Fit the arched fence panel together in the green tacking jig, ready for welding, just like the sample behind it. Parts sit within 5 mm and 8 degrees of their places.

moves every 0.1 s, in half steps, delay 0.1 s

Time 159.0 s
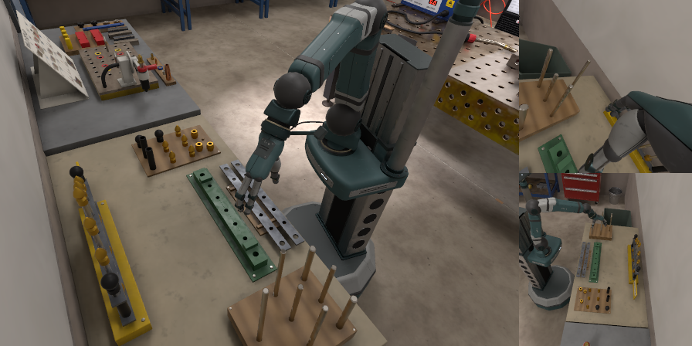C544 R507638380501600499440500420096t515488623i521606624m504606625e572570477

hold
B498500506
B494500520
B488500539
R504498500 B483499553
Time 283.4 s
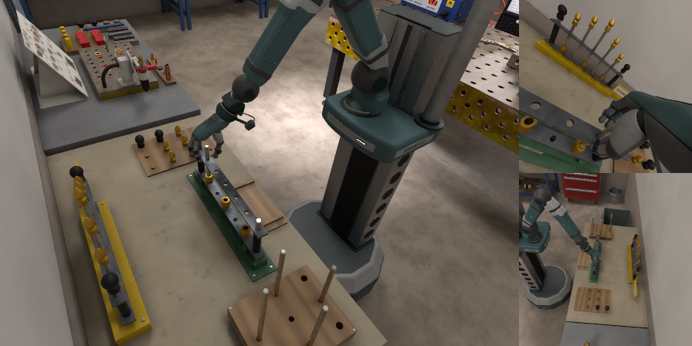C544 R469664441497600498405497469032t515523625i524570626m506570626e548543472

R521468416500480500500
R526470403501478498500
R531474398501478498500
R538476398500478500500
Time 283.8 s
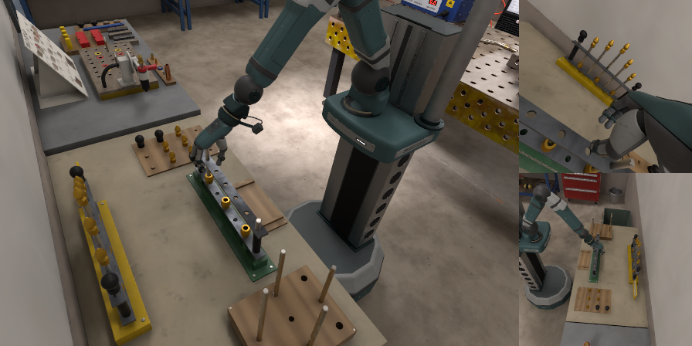C544 R475657420498600499412498453032t515523625i524570625m506570626e552542467

R544476399500478500500
R551476400500478500500
R552476401500478500500
R556476403501478498500
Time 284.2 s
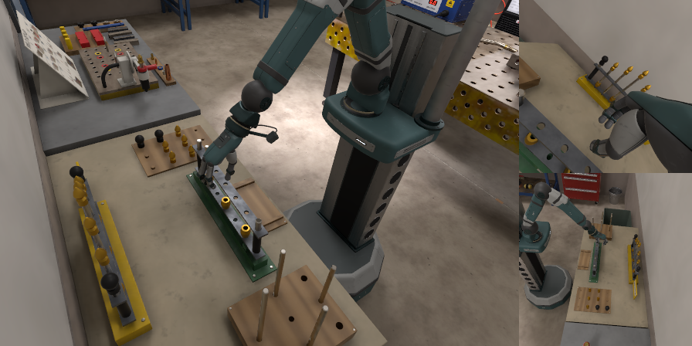C544 R483653402498600499420498440032t515523625i524570625m506570626e557542462

R556476403501478498500
R555478400500478500500
R554478402500480500500
R558476404500480500500
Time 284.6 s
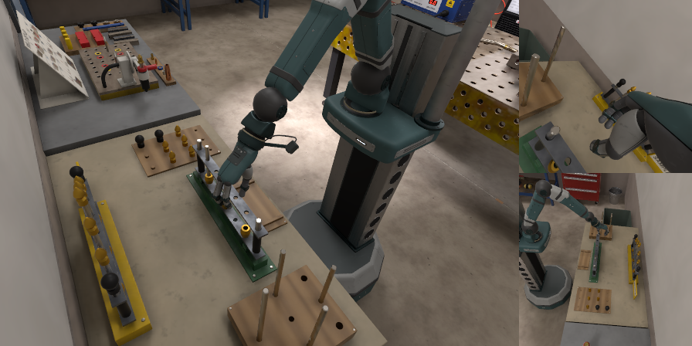C544 R494648382499600500431499428032t515523625i524570625m506570626e560542456

R560476408500480500500
R565478410500480500500
R568480414500480500500
R572484419500482500500
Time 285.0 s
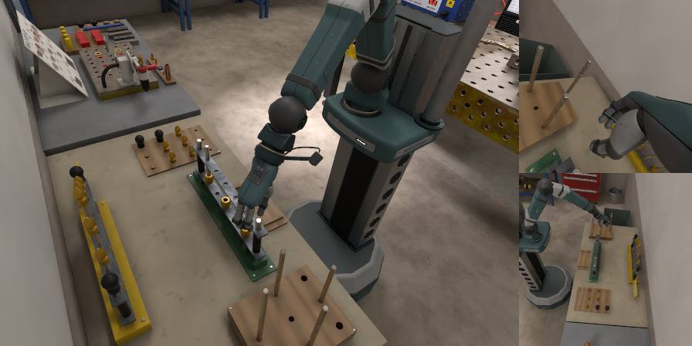C544 R508643361499600500444500417032t515523625i524570625m506570626e564544450

R570488427501482498500
R556496440500486500500
R540502456498490499500
R522502478
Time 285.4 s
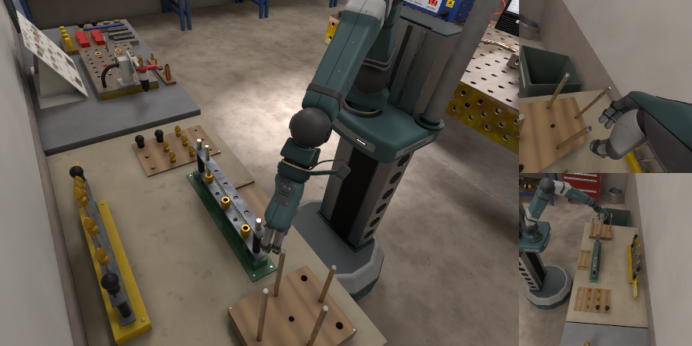C544 R518642350500600500452500412032t515523625i524570625m506570626e566546444

R509500491
hold
hold
R500522500t500506500i500495500m501494500
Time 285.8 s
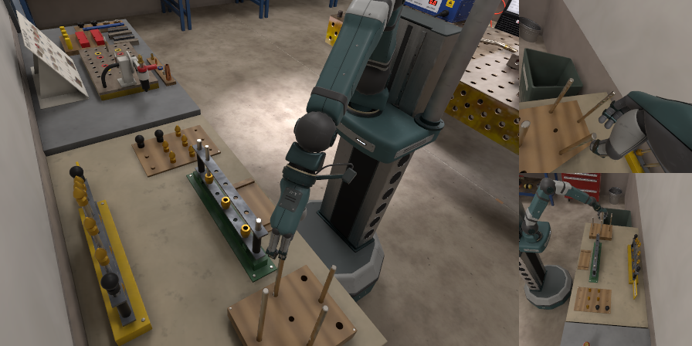C544 R519642350500600500452500413032t515523625i524570625m506570626e567546444

R500548500
R500578500t500506500i500495500m500494500
R500594500t500505500i500494500m500494500
R499584502t500505500i500495500m500494500
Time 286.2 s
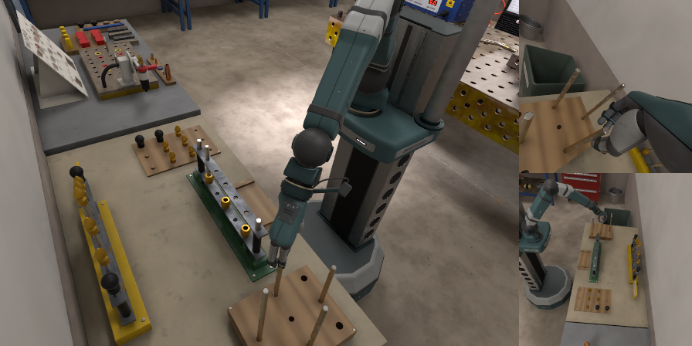C544 R519657349500600500452500413019t515530625i524564626m506563626e563551438

R499562502t500505500i500494500m500494500
R499532502t500505500i500494500m500494500
Rt500505500i500494500m500494500
R500500500t500505500i500494500m500494500
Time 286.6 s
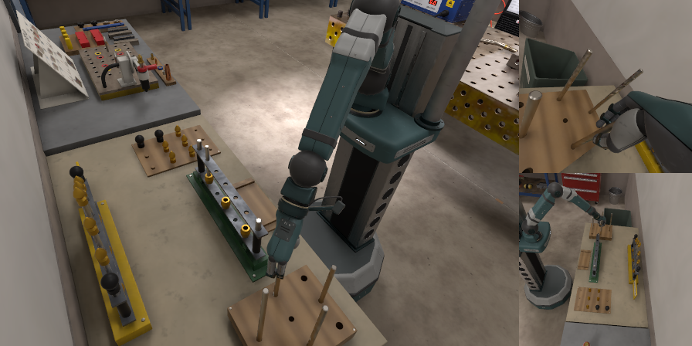C544 R519665350500600500452500413007t515535625i524557626m507556626e561555435

Rt500501499i500494499m500498499
Rt500504498i500498499m500497498
Rt500509497i499498499m499496498
Rt501510497
Rt500508498i499498499
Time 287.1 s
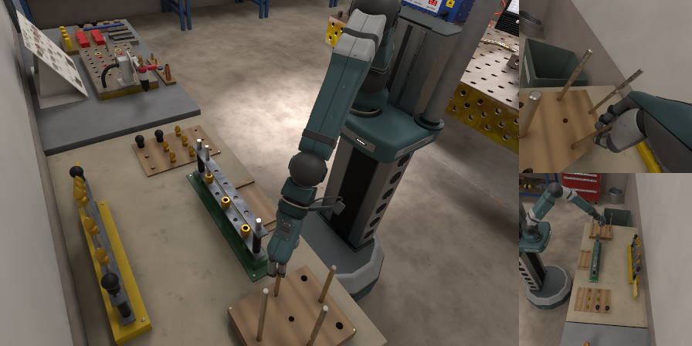C544 R519665350500600500452500413003t515536624i524556626m506554626e561555435

hold
R500496500i499496498
R500482500
R500468500
R500460500
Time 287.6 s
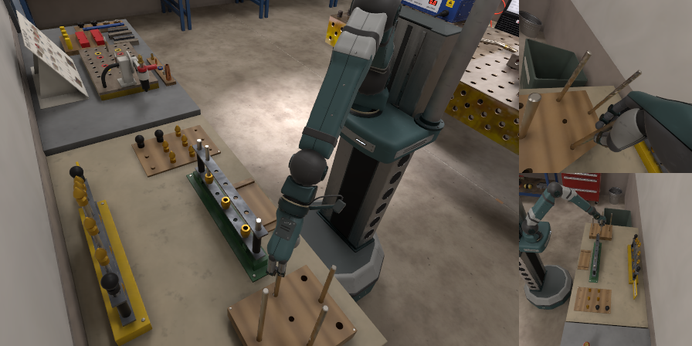C544 R519662349500600500452500413003t515536624i524555625m506554626e562553436

R499462502m500497498
R500476500t501508498
R500490500i499495499m500496498
hold
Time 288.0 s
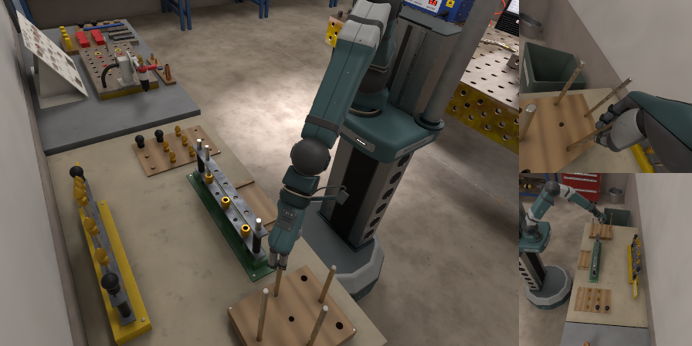C544 R519657350500600500452500413003t515537624i524556625m506554625e563551438

hold
hold
Rt500508497i499496498m500497498
hold
hold
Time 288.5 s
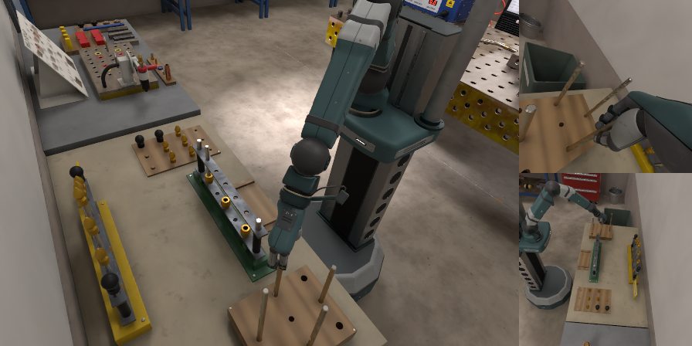C544 R519657349500600500452500413003t515537624i524556625m506554625e563551438

hold
Rm500497499
hold
hold
hold
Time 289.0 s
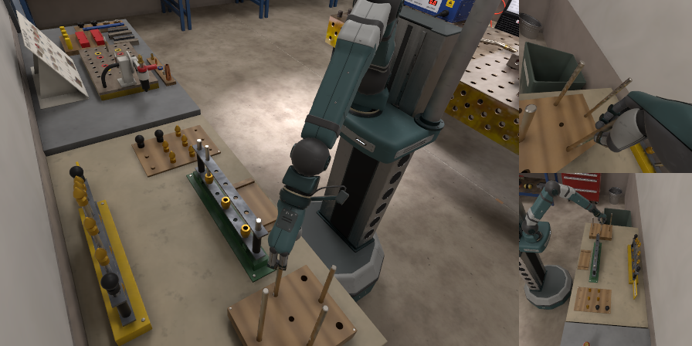C544 R519657349500600500452500413003t515537624i524556625m506554625e563551438

R499488502499500502500
R499472502496500503500
R498450504495500502500
R495432509495502502500
R484418516496504503500
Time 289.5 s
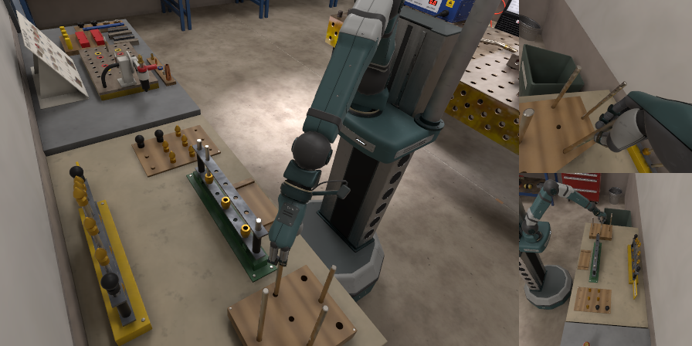C544 R518648350498600497451496413003t515537624i524556625m506554626e566547443

R470416525499506502500
R452428533500510500500
R437444540501514498500
R425458550501518498500
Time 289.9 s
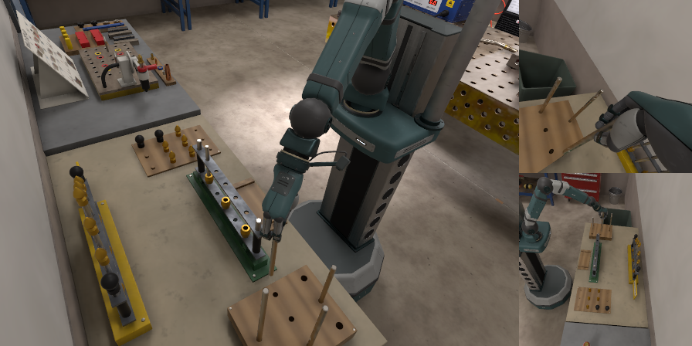C544 R511634356497600496446495416003t515537624i524556625m506554626e567542451

R420470561500518500500
R425476573500518500500
R434480582500518500500
R441482591500518500500
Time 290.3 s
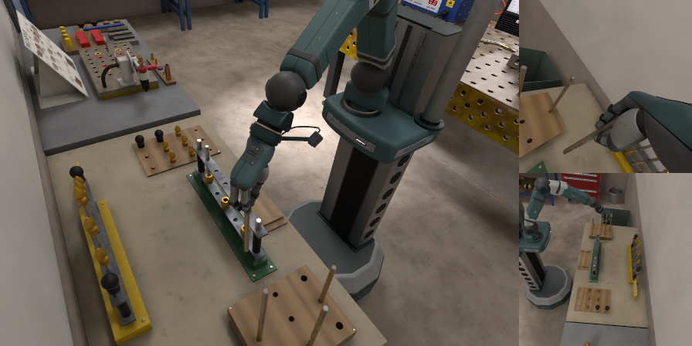C544 R496628369498600497435496424003t515537624i524556625m506554626e565540458

R445482595500520500500
R447482596500520500500
R449482597502520501500
R450482598502520501500
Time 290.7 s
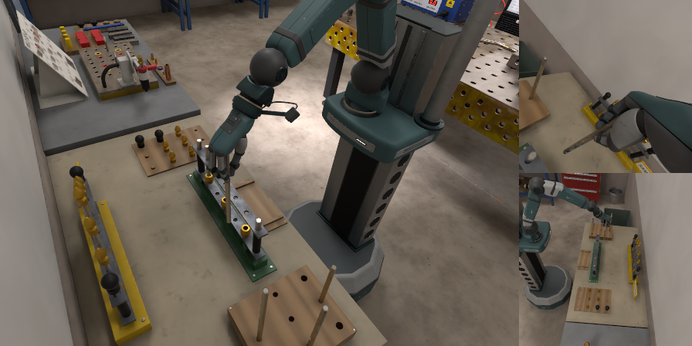C544 R485625388497600497425495434003t515537624i524556625m506554626e566537466

R455482598502520501500
R464484601500520500500
R475486603500520500500
R485494601500518500500
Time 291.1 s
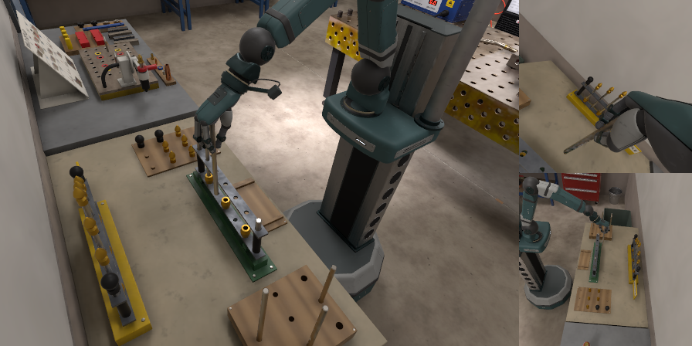C544 R477622408496600497416495446003t515537624i524556625m506554626e570534474

R492502596502518501500
R497512585503516499500
R496518569503512499500
R495520545502508501500
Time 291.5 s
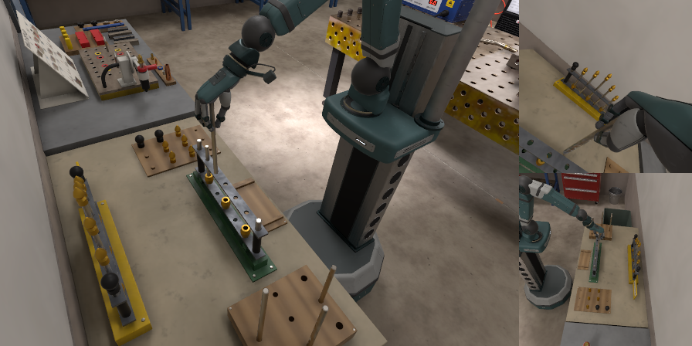C544 R476623428496600498410496457003t515537624i524556625m506554626e574533479

R496514528500506500500
R497506514
hold
hold
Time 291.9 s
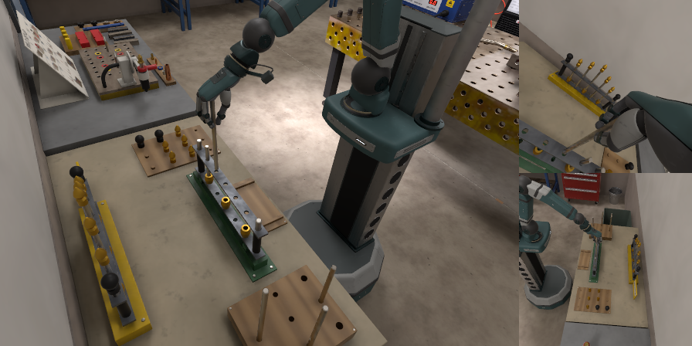C544 R476625431496600498408496460003t515537624i524556625m506554626e574533479

hold
R499504502
R497506501
R497508501
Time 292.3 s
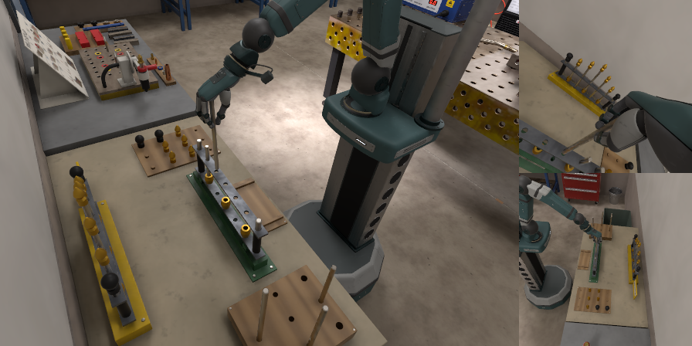C544 R475626432496600498408496460003t515537624i524556625m506554626e573533479

R499508502
R499510502
R500510500
R500510500
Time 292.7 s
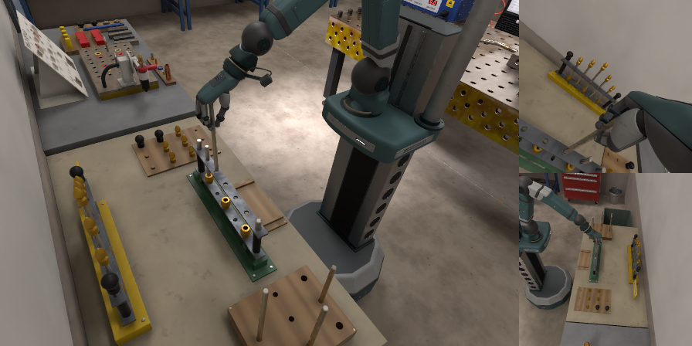C544 R475628432496600498408496460002t515537624i524556625m506554626e572533478

R500508500
R500504500
hold
hold
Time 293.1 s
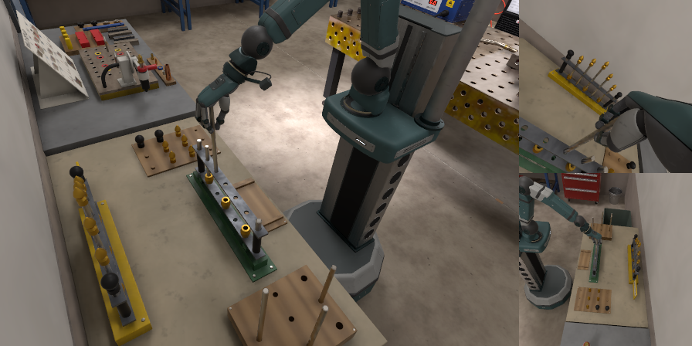C544 R475630432496600498408496460002t515537624i524556625m506554626e571533478

R502510501
R503524504499500502500
R503544504499502502500
R504560502497502501500
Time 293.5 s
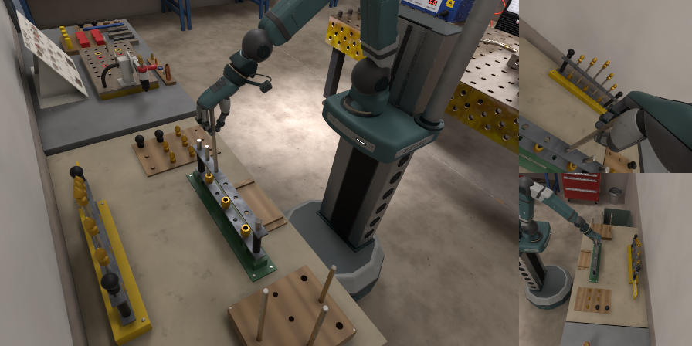C544 R475633432495600498408495460002t515537624i524556625m506554626e569534477

R502570501
R500572500499500502500
R500564500
R502554501
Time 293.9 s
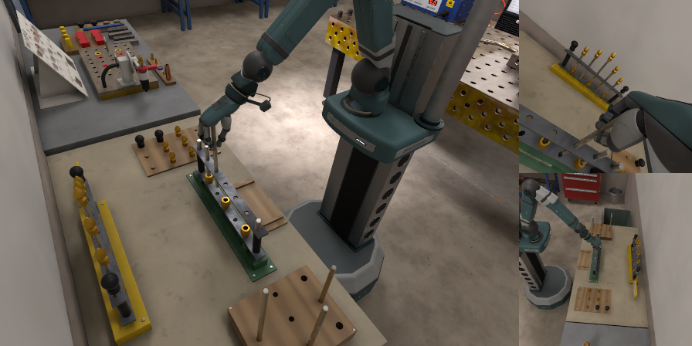C544 R475650432495600497408494461002t515537624i524556626m506554626e561537474

R502536501
R500520500
hold
hold
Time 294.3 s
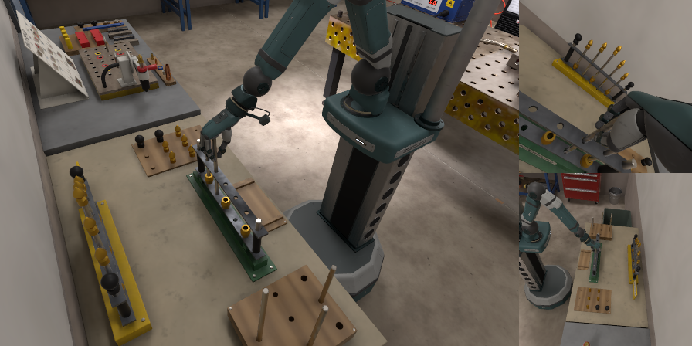C544 R475655432495600497408494461002t515537624i524556626m506554626e557539472

hold
R501504498500498500500
R501510498502498501500
R501520498
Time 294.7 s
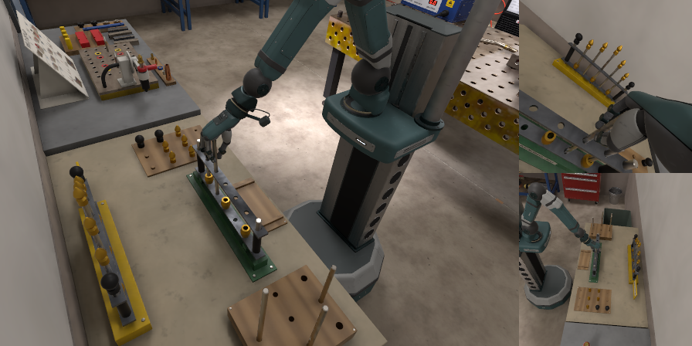C544 R476656432494600497409494460002t515537624i524556626m506554626e556539472

R500530500503498499500
R500532500
R500530500500500500500
R500522500
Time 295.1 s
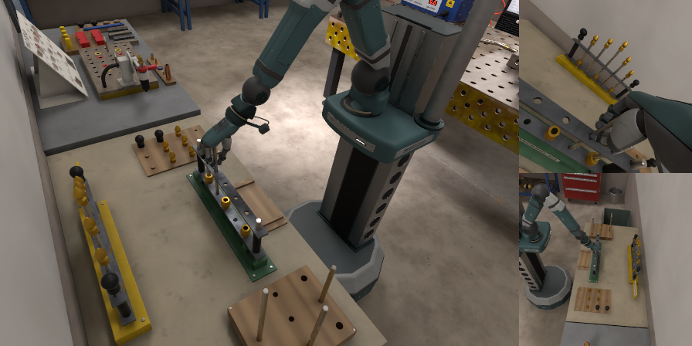C544 R475663432495600498409494459002t515537624i524556625m506554626e552542469

R502514501
R500506500
hold
hold
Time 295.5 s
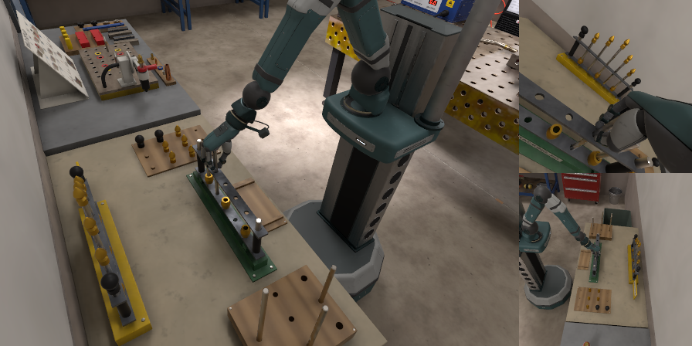C544 R475665432494600498409494459002t515537624i524556625m506554625e550543469

Rt501504499i499498499m500498499
Rt501500500i500501500m500500501
Rt500498500i500502500m500502500
R500502500t500496500i500504500m500505500
Rt500489500i501511500m500513500
Rt500485500i499515499m500518499
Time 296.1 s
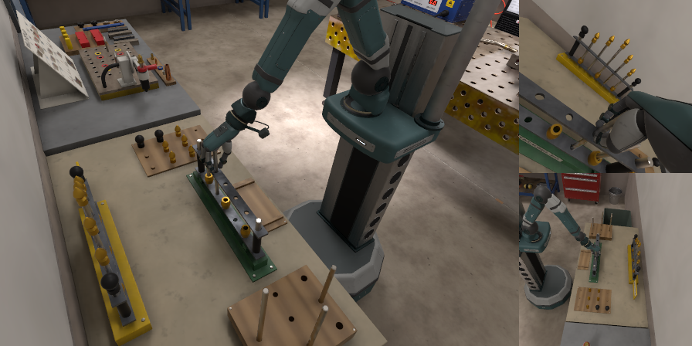C544 R476665432494600498409494459017t515530624i525564626m506562626e550543469

Rt500490500i499510500m500512500
Ri499504500m500505500
hold
Rm500499500
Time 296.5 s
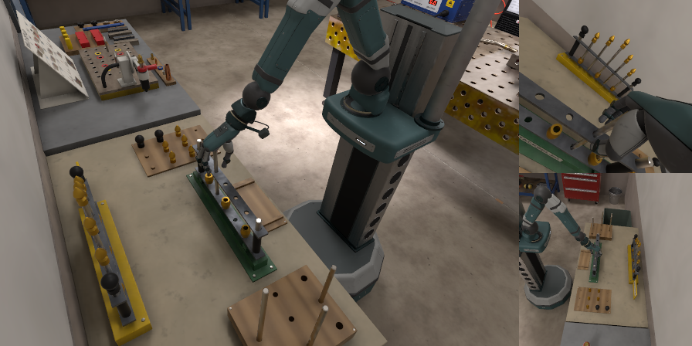C544 R476665432494600498409494459033t515523624i524571625m506571626e550543469

R500488500
R500466500
R502438492500498500500
R508418477501494498500
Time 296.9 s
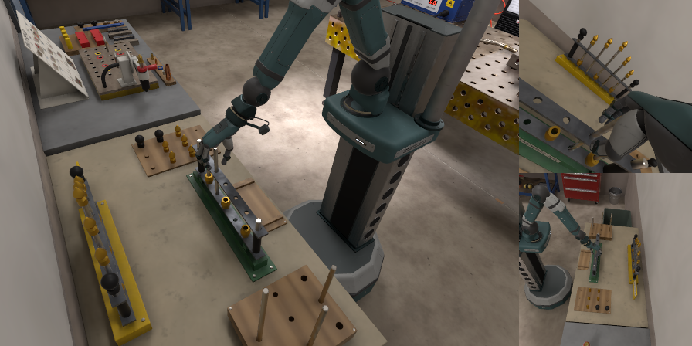C544 R476658431494600498409494459033t515523624i524570625m506570625e555540471

R513418455501490498500
R520430431501484498500
R528450413501480498500
R533466399501478498500
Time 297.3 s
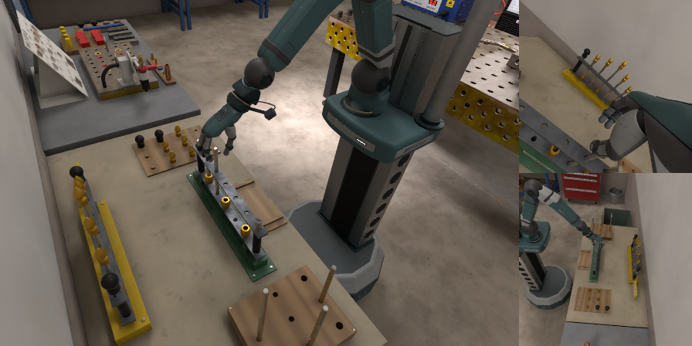C544 R480644418496600498414495449033t515523624i524570625m506570625e564536471

R533476390499478497500
R534482389499478497500
R537486388500478500500
R537488388500478500500
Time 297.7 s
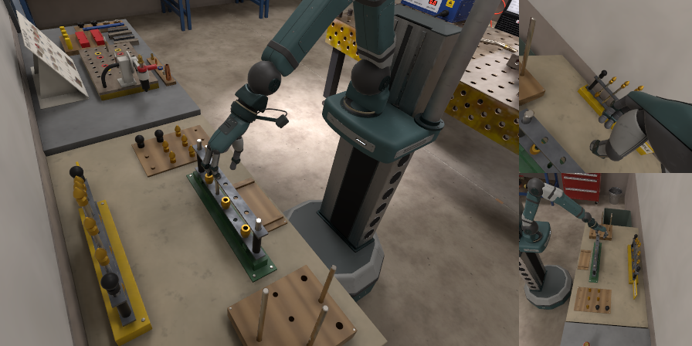C544 R486639396497600498423497436033t515523624i524570625m506570625e564538465

R537488388501480498500
R537488388499480497500
R538488386498482499500
R537488388498482499500
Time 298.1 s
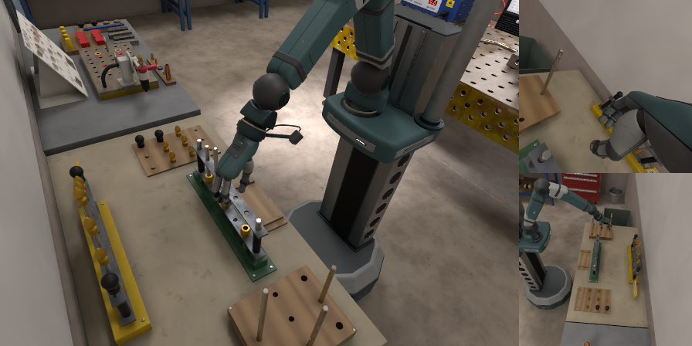C544 R493637373498600499433498425033t515523624i524570625m506570625e562542455

R539488389500482500500
R538488391500484500500
R538486391501484498500
R536486390501486498500
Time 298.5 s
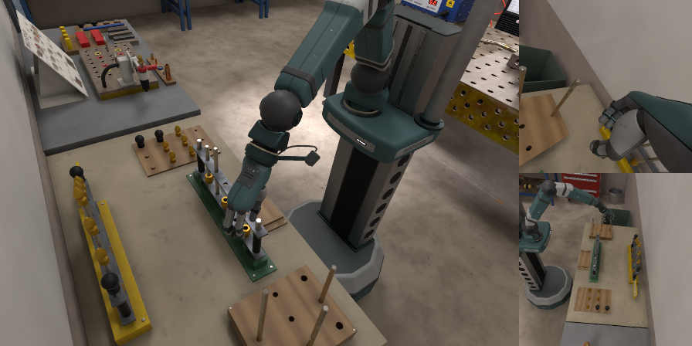C544 R500634350499600500443500418033t515523624i524570625m506570625e560549444

R535492391500486500500
R535498396500486500500
R531502410498488499500
R524504431497492501500
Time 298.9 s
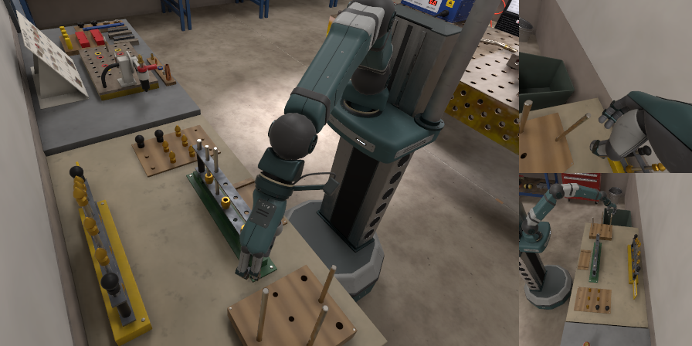C544 R507633329500600501452501412033t515523624i524570625m506570625e559560431

R514504458
R508502482
R502500496500500500500
hold
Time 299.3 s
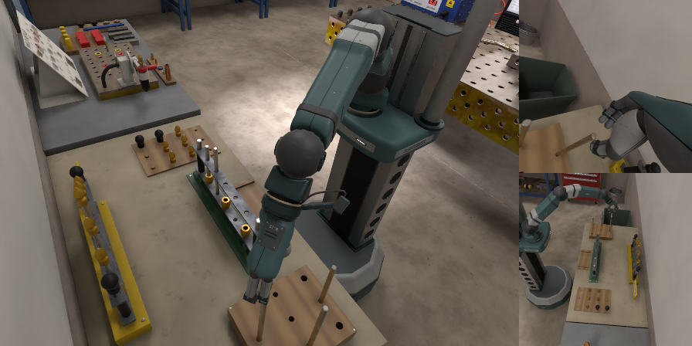C544 R509633323500600500454500411033t515523624i524570625m506570625e559563427

R500500500
hold
hold
R499516502t500504500i500495500m500495500
R499534502
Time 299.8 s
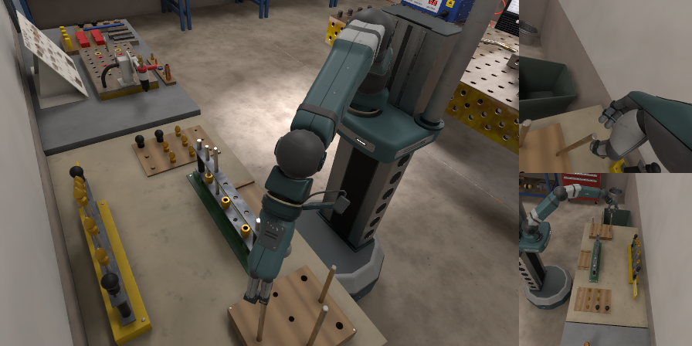C544 R509635323500600500454500411031t515523624i524570625m506570625e559564427

R499556502t500504500i500495500m500495500
R500570500t500504500i500495500m500494500
R500576500i500495500m500495500
R500576500t500503500i500495500m500494500
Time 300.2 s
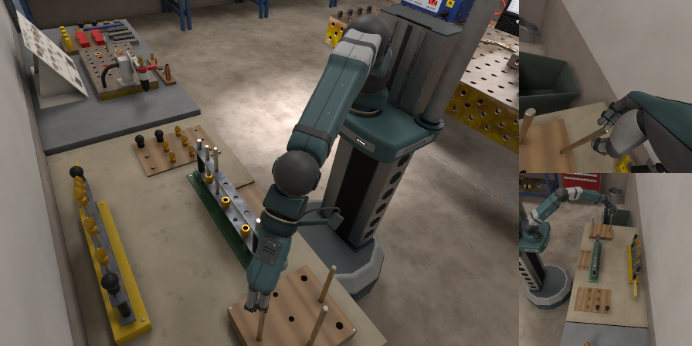C544 R509648323500600500454500411019t515528624i524563625m506562626e557567424

R499560502t500504500i500495500m500494500
R499544502i500495500m500494500
R500522500t500504500i500495500m500494500
Rt500504501i500494500m500494500
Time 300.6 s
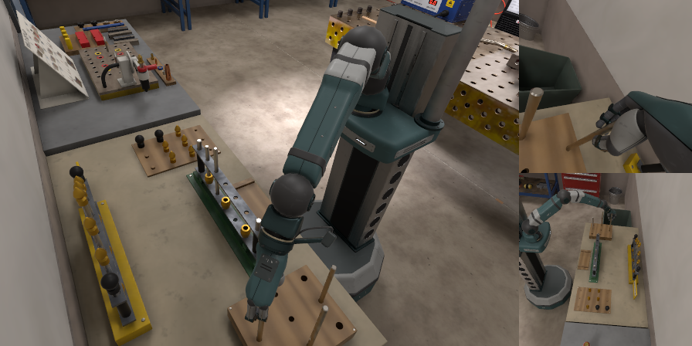C544 R508658323500600500454500411009t516532624i524557626m506555626e556571422

R500500500t500504501i500494500m500495500
Rt500501500i500497500m500499500
Rt500505498i499498499m500498498
Rt500509496i499497498m500497497
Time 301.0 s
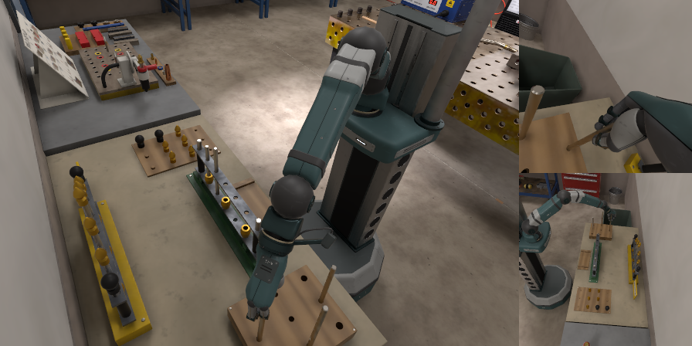C544 R508658323500600500454500411005t515533625i524554626m506553626e556571422

hold
Rt501509497i499495498m500495498
hold
R500496500
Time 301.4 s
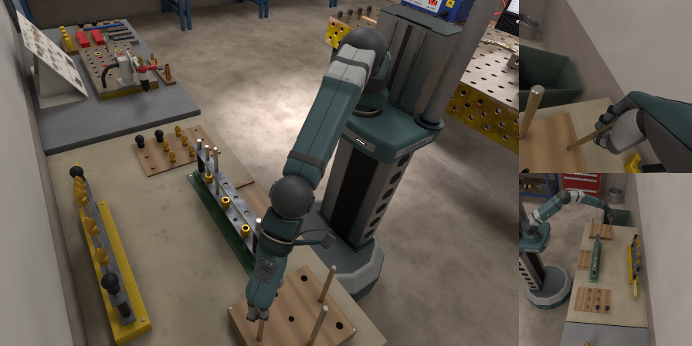C544 R508658323500600500454500411003t516535624i524554626m507552625e556571422

R500482500t500508498
R500468500
R500460500
R501460503
